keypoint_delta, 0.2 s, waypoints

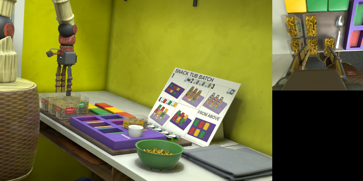R -289 404 2032, 2 100 0, 57 -1 -82, 69. Base. Camera 1314, 2 18 98, 100 -9 0

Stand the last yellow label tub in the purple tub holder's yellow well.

R484501513497499503497502503
